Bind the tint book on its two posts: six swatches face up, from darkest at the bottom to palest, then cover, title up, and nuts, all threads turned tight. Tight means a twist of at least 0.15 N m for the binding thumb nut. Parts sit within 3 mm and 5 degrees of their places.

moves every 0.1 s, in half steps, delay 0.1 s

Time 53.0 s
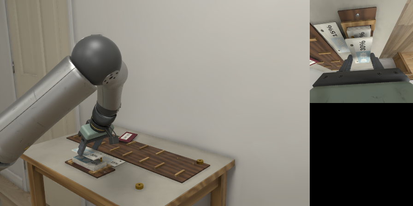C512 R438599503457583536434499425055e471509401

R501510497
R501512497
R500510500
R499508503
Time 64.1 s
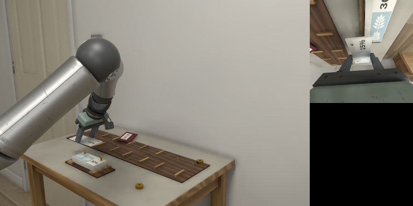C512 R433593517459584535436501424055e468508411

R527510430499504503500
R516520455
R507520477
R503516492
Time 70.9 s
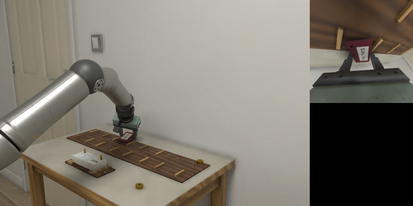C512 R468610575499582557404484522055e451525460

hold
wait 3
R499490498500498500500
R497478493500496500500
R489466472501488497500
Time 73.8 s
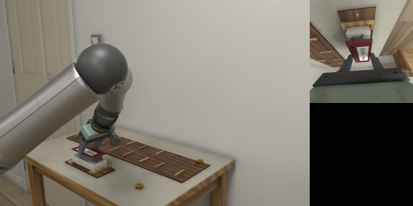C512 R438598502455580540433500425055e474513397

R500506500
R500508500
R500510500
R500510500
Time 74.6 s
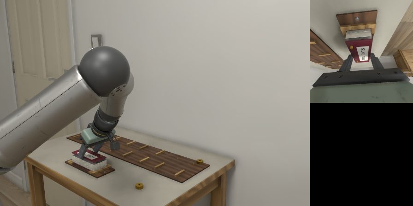C512 R438602502455580540433500425055e475515398

R497504504
R499504503
R502502499
hold
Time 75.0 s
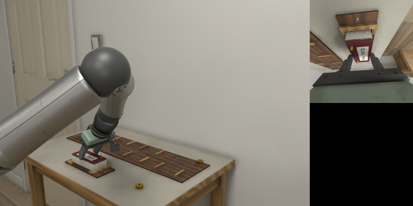C512 R438602503455580540433500425055e476515399

hold
hold
R500500500500500500512
hold
hold
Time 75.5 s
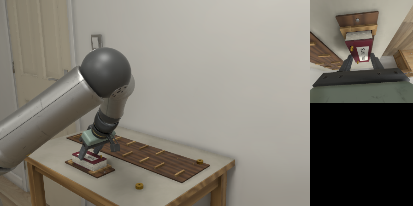C512 R438603503455580540434500425067e476515399

hold
R502496499499500498500
R505486496500498496500
R517476485500494485500
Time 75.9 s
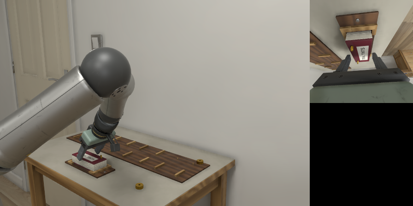C512 R439602502456580540434500425067e475514398

R540470468499486470500
R562474449496476453500
R583486433493468437500
R593498424488464431479
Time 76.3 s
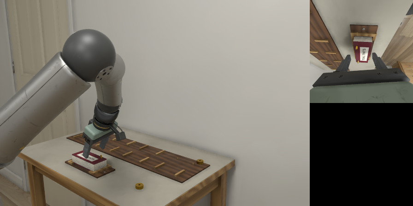C512 R450596494475591533447516417067e462500393

R597504420483460431500
R598510421480460432500
R596516422473460433500e426454521
R592520427471464438500e442468531
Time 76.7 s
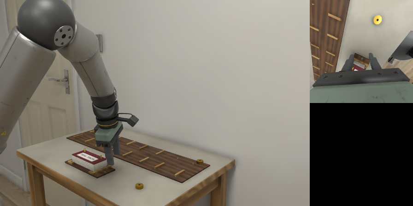C512 R470598476517597519485521403046e445487393

R582526433470468445500e465482538
R560526450474476459500
R536522472485486476500
R516514488493494490500
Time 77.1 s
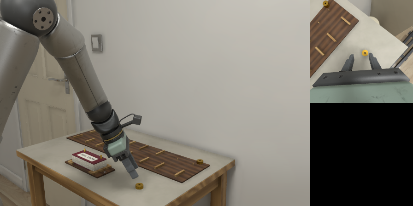C512 R486603463547588507511502401046e442485399

R505508496498498496500
hold
hold
hold
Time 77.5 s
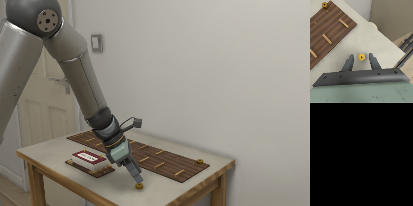C512 R487604462549587507513500401046e442486400

hold
R503508501
R505518502
R507528501
R507532501
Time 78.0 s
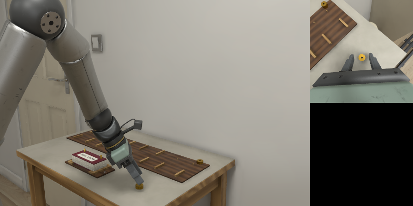C512 R488607463549587507513500401046e446488401

R504524500
R502514499
hold
hold
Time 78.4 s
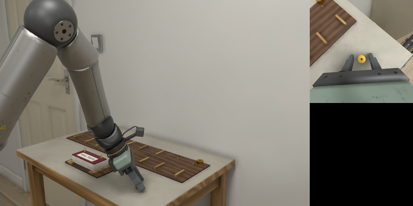C512 R489611463549587507513500401046e450490402

R500500500
R500500500500500500460
R500500500500500500460
R500500500500500500460
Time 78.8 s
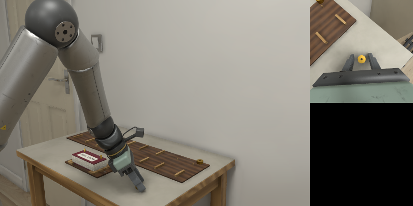C512 R489611463549587507513500401023e450490402

R500500500500500500490
R500500500500500500490
R500500500500500500490
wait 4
R499490503
R494478507
R478464519499498498500
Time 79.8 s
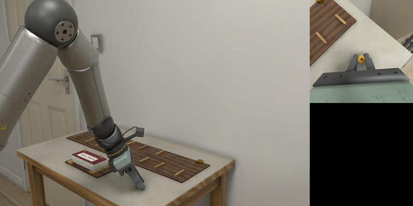C512 R489610463549587507513500401023e448489402

R461454536499496498500
R444456555500494500500e469484514
R432462567500494500500e480492523
R426468574500494500500e487498533
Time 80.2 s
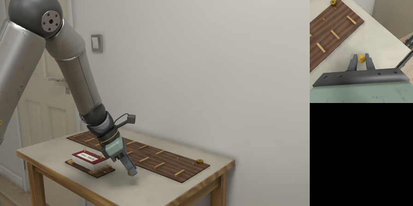C512 R479601472550586508516500401023e441485406

R423474576500492500500e494504538
R423480576501492502500
R425486572501494502500
R437496560500494500500
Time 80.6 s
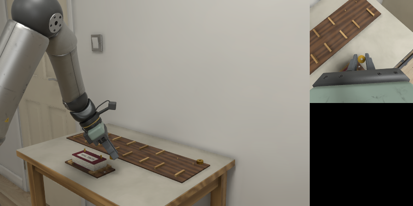C512 R462595489549587511521500402023e440487415

R455506545
R476510524500498500500
R492512511
R498508501
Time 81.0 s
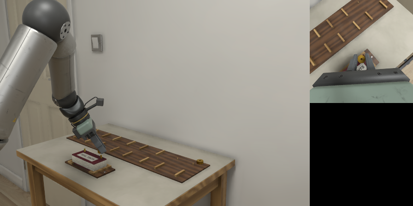C512 R454597498549587512524500403023e441490422

hold
hold
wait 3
R500502500
R500506500
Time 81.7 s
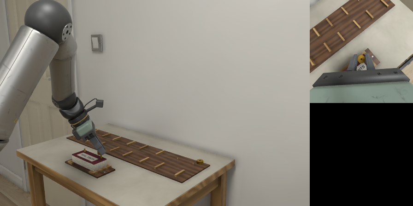C512 R453597498549587512524500403023e441490422

R500510500
R500512500
R500510500
R500510500
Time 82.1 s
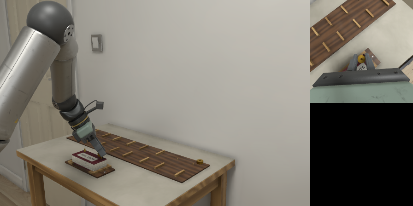C512 R453600498549587512524500403023e442491423

R500508500
Re510506502
hold
hold
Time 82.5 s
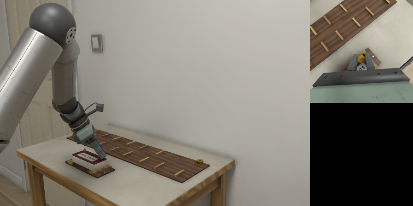C512 R453601497549587512524500403023e444492424

R500500500500500500515
hold
hold
hold
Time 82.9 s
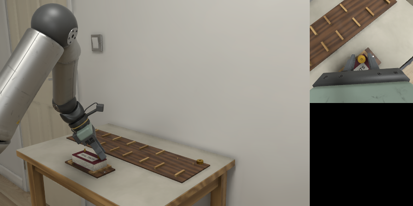C512 R453601498548587512524500403038e444492424

hold
R500502500495492503500
R498502501486480509500
R498502501477464517500
R496502497472450524500
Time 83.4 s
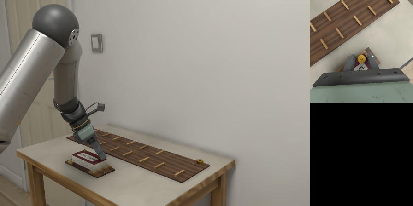C512 R453601498543590510534494406038e447493422

R496502497470440530500e568538471
R495502498473434532500
R496502500478432532500
R496502500481434531500
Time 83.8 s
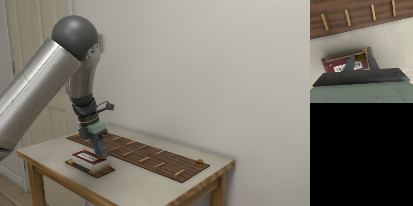C512 R452602497518598505574490434038e462503416

R496502500488450526500
R497502499495468518500e536540492
R497502499497484508500
hold
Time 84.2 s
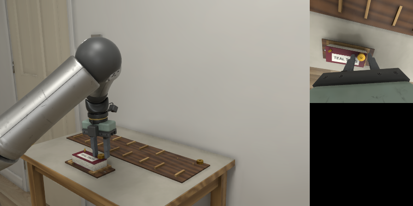C512 R451602497500600500593500462038e471512414

R500500500
hold
R500500500500500500462
R500500500500504500500
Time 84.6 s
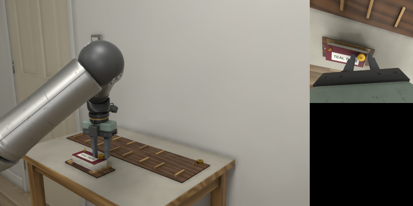C512 R452602497500600500593500463038e471512414

R500500500500516500500
R500500500500550500500
R500500500500586500500
R500500500500604500500e464464508
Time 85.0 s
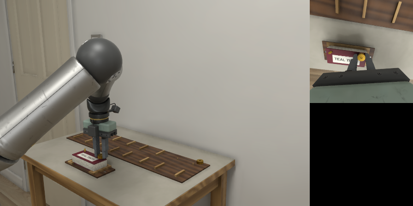C512 R451602497500600500579500439023e467507415

R500500500500608500500
R500500500500608500500
R500500500499608498500e459468512
R498500501499608498500
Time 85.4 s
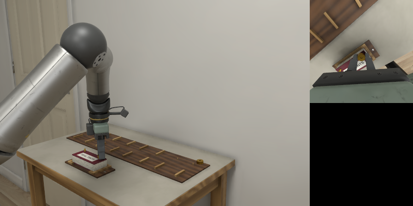C512 R451602497500600500509500400023e458500418

R500500500500608500500
R500500500500608500500
R500500500500608500500
R500500500500608500500e465480514
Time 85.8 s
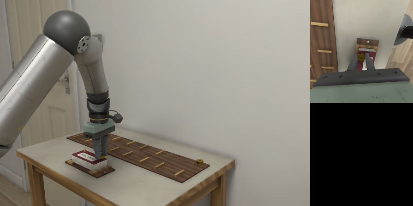C512 R451602497500600500433500426023e448494421

R501500502500606500500
R501502502500608500500
R501502502499608498500
R501502502499608498500
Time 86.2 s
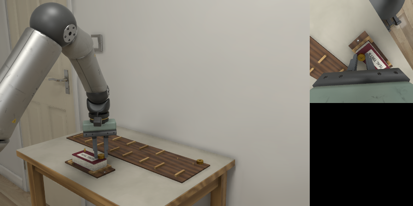C512 R451602497500600500400500499023e440490425

R501502502500608500500e472492511
R501502502500608500500
R501502502502608499500
R503502501502608499500
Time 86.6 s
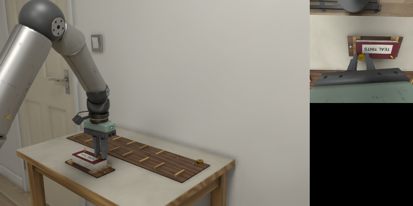C512 R451602497500600500432500573023e434488427

R503502501500606500500
R503502501500606500500e481496511
R503502501500608500500
R502502499500608500500
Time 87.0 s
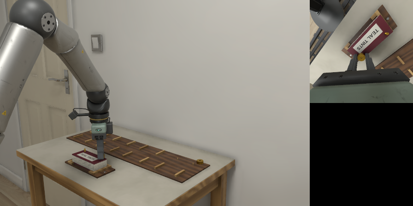C512 R451602497500600500507500600023e429487430

R502502499499608498500
R502502499499608498500
R502502499500608500500
R500502500500608500500e484498508
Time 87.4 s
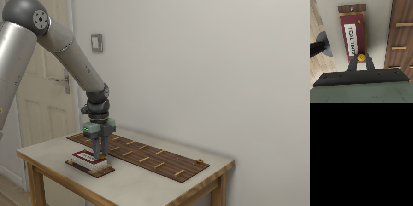C512 R451602497500600500578500562023e423486433

R500502500499608498500
R500502500500608500500
R500502500500604500500e470500516
R500502500500582500500e458502524
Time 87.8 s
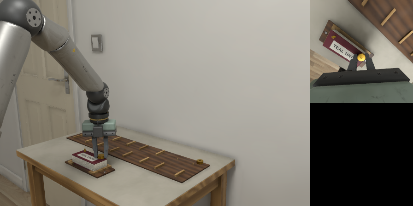C512 R451602497500600500599500484023e418486435

R499504498498558501500e441506534
R499504498498546501500e427512543
R499504498500542500500e420518546
R499504498500542500500e416528552
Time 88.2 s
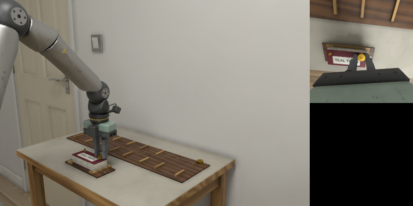C512 R452602497500600500582500443023e403488444

R499504498498544501500e413538556
R499504498497544499500e410550562
R500504500497542499500e406566568
R500504500498542501500e401592577
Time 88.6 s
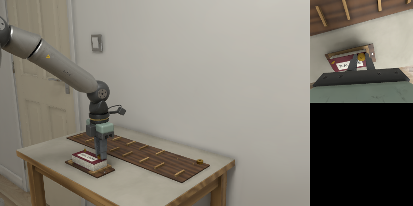C512 R451602497500600500558500419023e384499457

R500504500499540498500e402614579
R501502502499524498500e438582551
hold
R500504500500500500500
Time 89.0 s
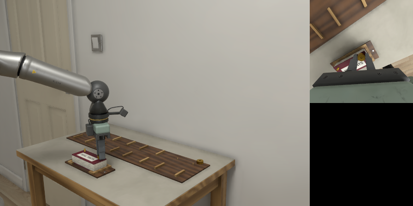C512 R451602497500600500538500407023e371514467

hold
hold
R500502500500494500512
R500502500500482500500
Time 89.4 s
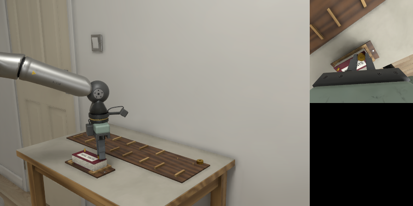C512 R451602497500600500538500408029e371514467

R499502498500446500500
R499500498500410500500
R500500500500396500500e526464479
R501500502500394500500
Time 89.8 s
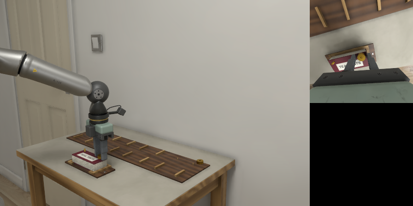C512 R451602497500600500578500437035e375508463

R500500500500394500500
R502498499500394500500
R500500500500394500500
R500500500500394500500e531472477
